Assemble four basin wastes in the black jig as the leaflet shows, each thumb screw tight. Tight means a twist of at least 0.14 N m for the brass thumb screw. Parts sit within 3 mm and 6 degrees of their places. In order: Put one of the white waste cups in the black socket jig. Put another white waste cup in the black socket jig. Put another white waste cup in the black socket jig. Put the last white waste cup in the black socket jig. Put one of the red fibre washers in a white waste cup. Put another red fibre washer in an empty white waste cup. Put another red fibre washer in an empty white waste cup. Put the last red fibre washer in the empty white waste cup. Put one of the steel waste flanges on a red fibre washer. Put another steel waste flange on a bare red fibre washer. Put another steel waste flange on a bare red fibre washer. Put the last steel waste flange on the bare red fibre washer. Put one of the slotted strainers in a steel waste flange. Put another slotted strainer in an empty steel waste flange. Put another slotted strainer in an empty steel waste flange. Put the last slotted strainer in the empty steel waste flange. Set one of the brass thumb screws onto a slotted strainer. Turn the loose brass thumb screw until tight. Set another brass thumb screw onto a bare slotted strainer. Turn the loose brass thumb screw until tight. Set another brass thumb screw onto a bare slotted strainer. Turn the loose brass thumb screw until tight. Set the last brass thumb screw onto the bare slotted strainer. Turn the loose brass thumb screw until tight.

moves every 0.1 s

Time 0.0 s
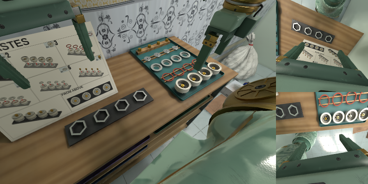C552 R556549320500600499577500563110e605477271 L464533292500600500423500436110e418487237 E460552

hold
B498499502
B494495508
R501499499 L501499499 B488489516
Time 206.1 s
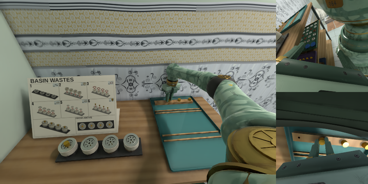C533 R557617403503600499591498542019e578550336 L468629251584545530493563423110e441616166 E457533

R497477498
R488471490
R476471480e513486495
R467478472
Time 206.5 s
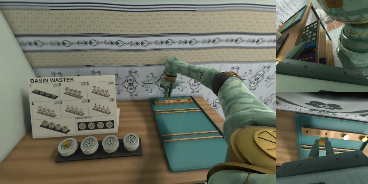C533 R553608401503600499591498542019e582545335 L468629251584545530493563423110e441616166 E457533

R462487468
R459493467
R459494466499499501500
R460494466500492501500
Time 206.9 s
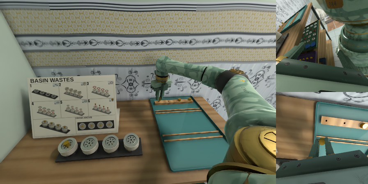C533 R535602386503600500590498543019e583544334 L468629251584545529493563423110e441616166 E457533

R461494468500481500500
R465496472499466500500
R469498476499452500500
R473499477499446500500
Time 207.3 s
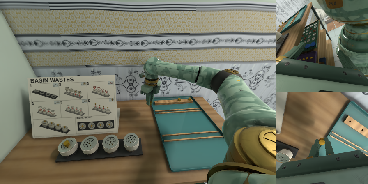C533 R519600374503600500560498580019e580545336 L468629251584545530493563423110e442616166 E457533

R473499477500446500500e488501505
R473499478500446500500
R473499478500446500500
R473500478499446500500
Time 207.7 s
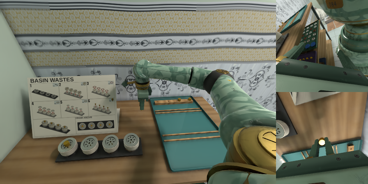C533 R507600365502600500482500598019e574546338 L468629251584545530493563423110e442616166 E457533

R474500478499446500500
R474500478500446501500
R473499478500446501500
R473499478500446500500
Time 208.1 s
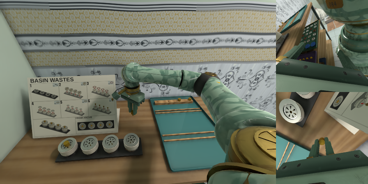C533 R495600355502600500415502553019e565549340 L468629251584545530493563423110e441616166 E457533

R474500478500446500500
R474500478500446501500
R473499478500446501500
R473499478500446500500
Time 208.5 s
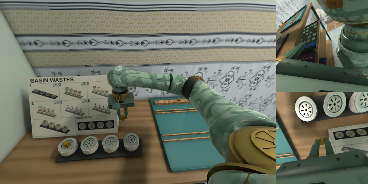C533 R483600346502600500404502474019e554554341 L468629251584545530493563423110e441616166 E457533

R473499478500446500500
R474500478500446500500
R474500478500445501500
R474499479500446501500
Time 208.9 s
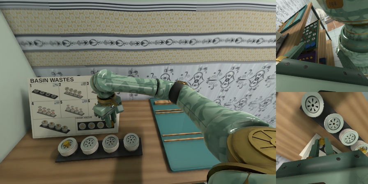C533 R471600337502600500455501411019e541559340 L468629251584545530493563423110e441616166 E457533

R474499479500446500500
R473499478500446500500
R473500477500446500500e468516486
R474500478500446501500e468517484
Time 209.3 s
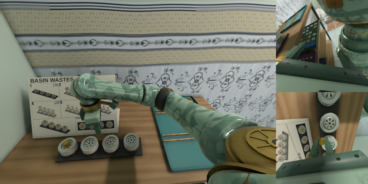C533 R459600327503600501535500406019e527565336 L468629251584545530493563423110e442616166 E457533

R476501480500448501500e470516483
R481504484501459500500e477515485
R488507490501472500500
R495505495500485501500
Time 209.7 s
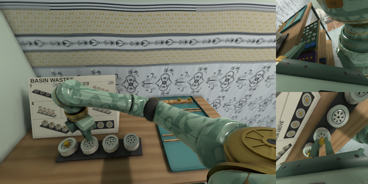C533 R451602321503600502583499445019e517571329 L468629251584545530493563423110e442616166 E457533

hold
hold
hold
R500500500500500499500
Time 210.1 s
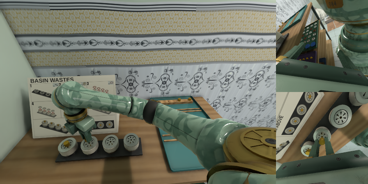C533 R450602320502600502586499449019e517572329 L468629251584545530493563423110e442616166 E457533

R500501500
R501503499
R501504499
R501505500
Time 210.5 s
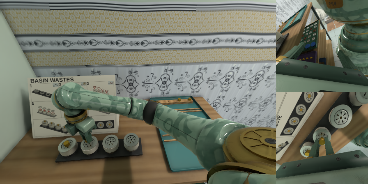C533 R450604320503600502586498449019e517573328 L468629251584545530493563423110e442616166 E457533

R500505500
R500505500
R500505500
R501505500
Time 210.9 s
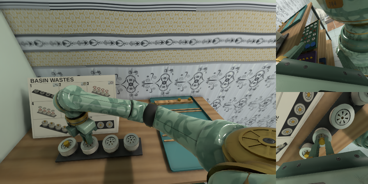C533 R450606320503600502586498449019e517575327 L468629251584545530493563423110e442616166 E457533

R501504500
R500502500
hold
R500500500
hold
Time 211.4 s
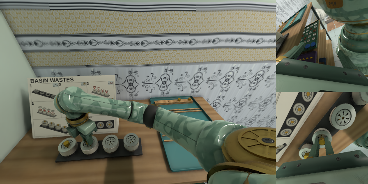C533 R450607320503600502586498449019e517576327 L468629251584545530493563423110e441616166 E457533

hold
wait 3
R500500499500525500500
R500500500500550500500
R500500500500558500500
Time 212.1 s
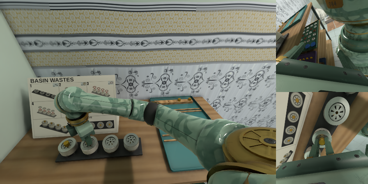C533 R450607320503600501561499421019e518573329 L468629251584545530493563423110e441616166 E457533

R500500500500558500500e503487507
R500500500501559500500
R500500499501559500500
R500500500500558500500
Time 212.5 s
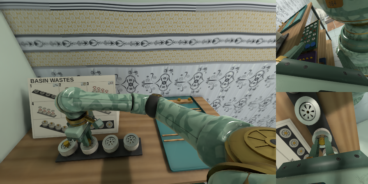C533 R450608321503600501488502401019e519566332 L468629251584545530493563423110e441616166 E457533

R500500500500558500500e502488506
R500500500500559500500
R500500500500559500500
R500500500500559500500
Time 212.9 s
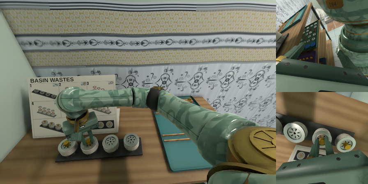C533 R451607321502600501410502457019e520560335 L468629251584545530493563423110e442616166 E457533

R500500500501559500500
R500500500500559500500
R500500500500559500500e500489502
R500500500500559500500
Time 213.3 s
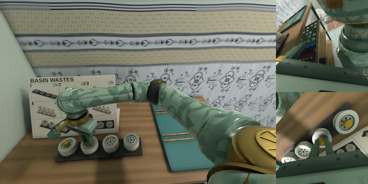C533 R451607321502600502410501544019e520554336 L468629251584545530493563423110e441616166 E457533

R500500500500558500500
R500500500500558500500
R500500499500559500500
R500500499500559500500
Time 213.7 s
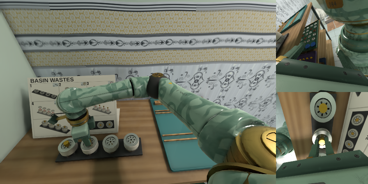C533 R451607321502600502478499597019e520547337 L468629251584545530493563423110e441616166 E457533

R500500499500559500500
R500500500500559500500
R500500499500559500500
R500500499500559500500
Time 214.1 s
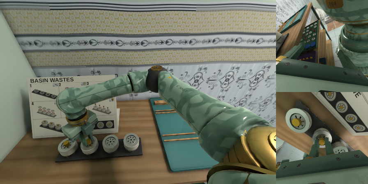C533 R451607321503600502562497578019e519541337 L468629251584545530493563423110e441616166 E457533

R500500499500559500500
R500500499500559501500
R500500499500554501500
R500500499500534500500
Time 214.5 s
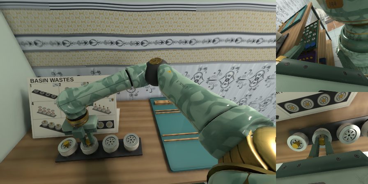C533 R451607321502600502600498503019e518534336 L468629251584545530493563423110e441616166 E457533

hold
hold
hold
R500499500500500500500
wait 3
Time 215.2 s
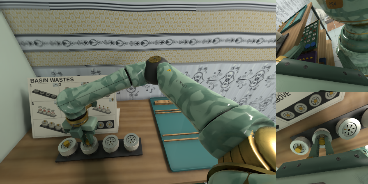C533 R451607321503600502600497492019e517533336 L468629251584545530493563423110e442616166 E457533

R500500500500500500510
R500500499500500500507
hold
R501499500
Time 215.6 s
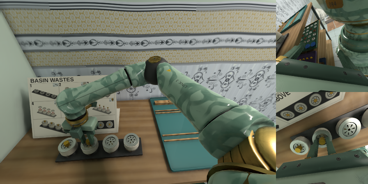C533 R451607321503600502600497492026e517533336 L468629251584545530493563423110e442616166 E457533

R501499500500490501500
R500500500499468501500
R500500500499450500500
R500500500500443500500
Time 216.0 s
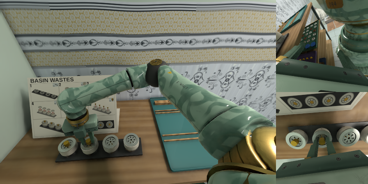C533 R451607321502600501597498524026e519537337 L468629251584545530493563423110e441616166 E457533

R500500500500442500500
R501500500500442500500
R501500500500442500500
R500500500501441500500
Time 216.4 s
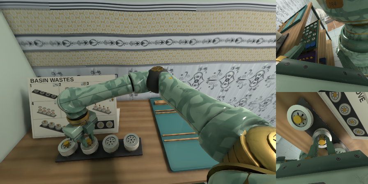C533 R451608321502600501544498590026e520543337 L468629251584545530493563423110e442616166 E457533

R500499499501442500500
R500499499500442500500
R500500500500442500500
R500500500500442500500
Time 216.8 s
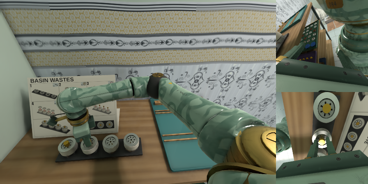C533 R451607321502600501448500585026e520549337 L468629251584545530493563423110e442616166 E457533

R500500499500442500500
R501500499500442500500
R501500500501442500500
R500499500501442500500e499516496
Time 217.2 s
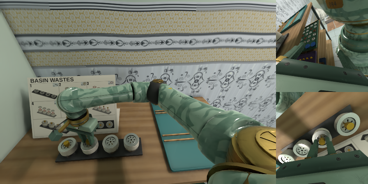C533 R451608321502600501401502514026e520555336 L468629251584545530493563423110e442616166 E457533

R500500500500442500500
R500500500500442500500
R500500500500442500500
R500500499500442500500
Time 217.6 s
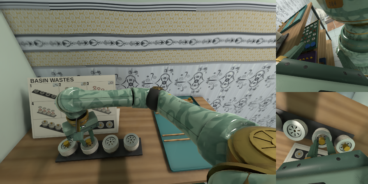C533 R450608321502600501427503432026e520562334 L468629251584545530493563423110e441616166 E457533

R501500499500442500500
R501500500500442500500e499517494
R500499500500442500500
R500500500500442500500
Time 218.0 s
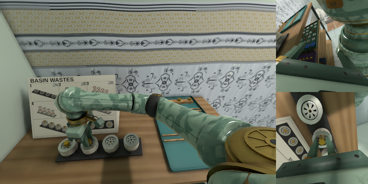C533 R450608321502600501506501400026e519568332 L468629251584545530493563423110e442616166 E457533

R500500500500451500486
R501500500500474500500
hold
hold
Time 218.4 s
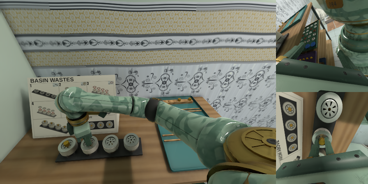C533 R450608321502600501549500413019e519571330 L468629251584545530493563423110e442616166 E457533

R500499499500509500492
R500499499500532500500e501494503
R500499500500550500500
R500499500500557500500
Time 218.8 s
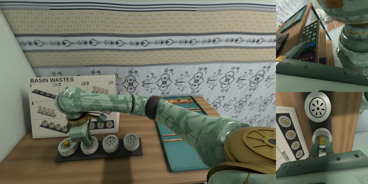C533 R450608321502600501509501400019e519568332 L468629251584545530493563423110e442616166 E457533

R500499500500558500500
R500499499500558500500
R500499499500558500500e502488504
R500499499500558500500
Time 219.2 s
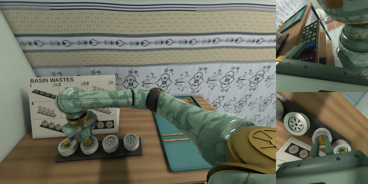C533 R450608321503600501428503430019e520562334 L468629251584545530493563423110e441616166 E457533

R500499499500558500500
R500499499500558500500
R500499500500558500500
R500499500500558500500
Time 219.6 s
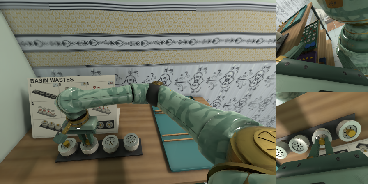C533 R451608321503600501401503511019e520555336 L468629251584545530493563423110e441616166 E457533

R500499500501558501500
R500499500501558501500
R500499500500558500500e498490501
R500499500500558500500
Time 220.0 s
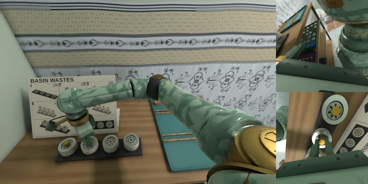C533 R451608321503600502445500584019e520549337 L468629251584545530493563423110e441616166 E457533

R500499500500558500500
R500499500500558501500
R500499500501558500500
R500499500501558500500
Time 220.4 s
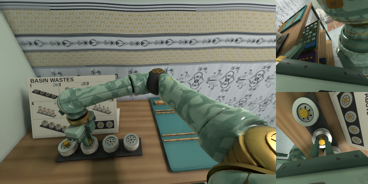C533 R451608321503600502530498595019e519543337 L468629251584545530493563423110e441616166 E457533

R500499500500558500500
R500499500500558501500
R500499500501558500500
R500499500501558500500
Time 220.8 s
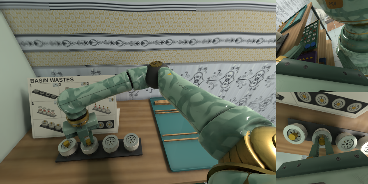C533 R451608321503600502593497537019e518537336 L468629251584545530493563423110e441616166 E457533

R500499500500549500500
R500499500500527501500
hold
hold
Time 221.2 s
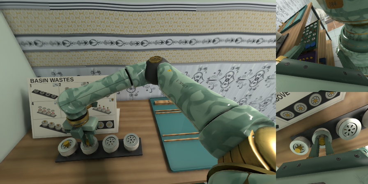C533 R451608321502600501600498492019e518533336 L468629251584545530493563423110e441616166 E457533

R500499500500500500510
R500499500500500500507
hold
hold
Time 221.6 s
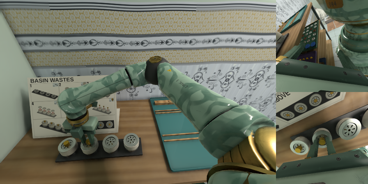C533 R451608322502600501600498492026e518533336 L468629251584545530493563423110e442616166 E457533

R500500500501498500500
R500500500500480500500
R501500499500457500500
R501500500500445500500
